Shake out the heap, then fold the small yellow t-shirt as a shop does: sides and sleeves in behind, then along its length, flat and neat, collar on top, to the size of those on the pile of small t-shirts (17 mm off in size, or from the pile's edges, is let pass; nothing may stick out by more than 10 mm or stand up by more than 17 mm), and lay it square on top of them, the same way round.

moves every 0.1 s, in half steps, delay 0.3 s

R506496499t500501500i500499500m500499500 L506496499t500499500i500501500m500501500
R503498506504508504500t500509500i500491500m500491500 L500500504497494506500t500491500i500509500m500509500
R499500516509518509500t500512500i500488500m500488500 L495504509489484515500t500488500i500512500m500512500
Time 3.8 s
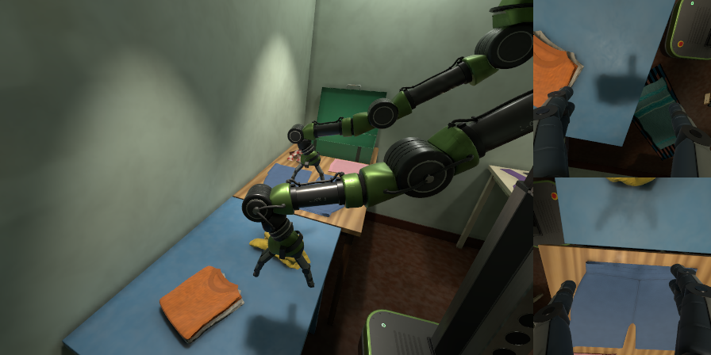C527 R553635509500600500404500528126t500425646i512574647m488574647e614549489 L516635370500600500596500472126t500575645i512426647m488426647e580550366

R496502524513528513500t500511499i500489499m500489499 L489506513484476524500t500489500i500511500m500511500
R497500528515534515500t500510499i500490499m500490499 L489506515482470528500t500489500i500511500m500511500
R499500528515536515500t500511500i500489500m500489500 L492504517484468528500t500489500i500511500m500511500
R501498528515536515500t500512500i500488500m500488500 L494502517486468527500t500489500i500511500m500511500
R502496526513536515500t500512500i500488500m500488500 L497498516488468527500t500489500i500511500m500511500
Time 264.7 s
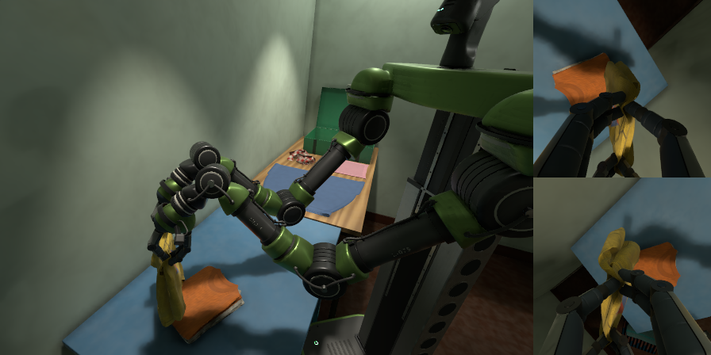C527 R433615394479597489581523554000t500489643i512503647m488502646e524620432 L443615365477597492408476469000t500511644i512497646m488497646e540616360

B487499428
B486499424
B486499422
B486499422
B487499425
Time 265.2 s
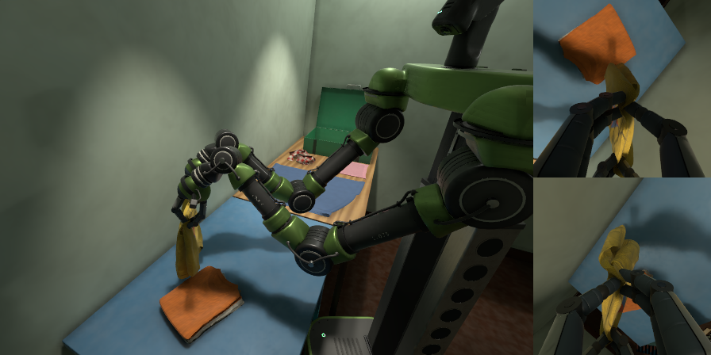C527 R443615437477597494591524535000t500489643i512503647m488502646e538620452 L446615406476597498403476490000t500511644i512497646m488497646e539616378

L502498498 B487499430
B488499437
R502498498502502500500 B490499446
B493499458
B495499470
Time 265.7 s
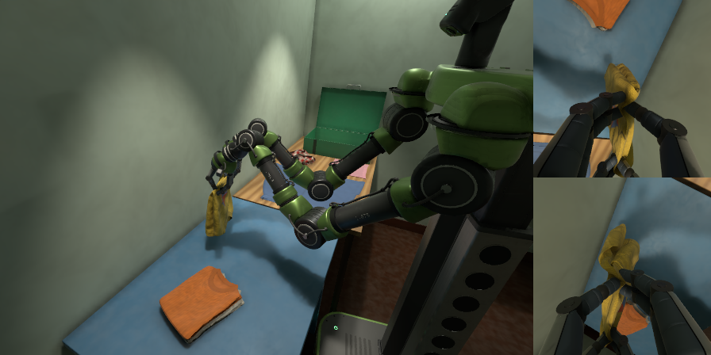C527 R464615480476597500597524511000t500489643i512502647m488502646e562620472 L459615449476597504404476515000t500511644i512497646m488497646e542616401

B497499483
hold
hold
hold
hold
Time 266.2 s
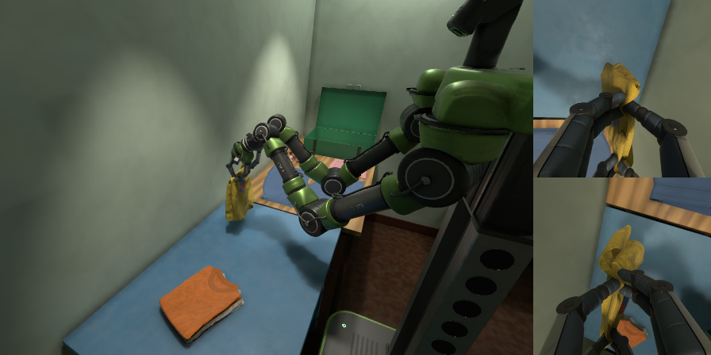C527 R483615505477597504597523495000t500489643i512502647m488502646e576620480 L473615475477597507408476530000t500511644i512497646m488497646e546616412

hold
hold
hold
hold
hold
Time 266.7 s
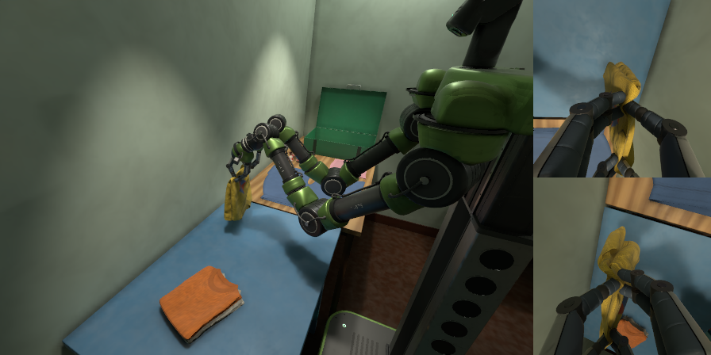C527 R483615505477597505597523494000t500489643i512502647m488502646e576620480 L473615475477597508408476530000t500511644i512497646m488497646e546616412

hold
hold
hold
hold
hold
